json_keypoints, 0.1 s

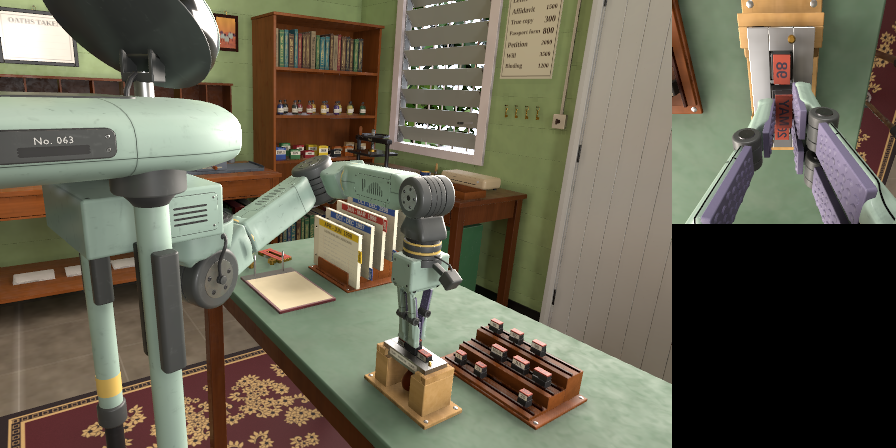R 488 -290 129, 0 0 -100, -98 20 0, 12. Base. Camera -141 -730 534, 67 69 -27, 73 -69 4
{"arm": {"points": [488.0, -290.1, 248.5, 504.3, -293.4, 128.6, 472.6, -286.9, 128.5]}, "base": [0.0, 0.0, 0.000]}

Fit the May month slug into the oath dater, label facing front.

{"arm": {"points": [488.0, -290.1, 242.5, 498.5, -292.2, 122.6, 478.4, -288.1, 122.5]}, "base": [0.0, -0.1, 0.000]}
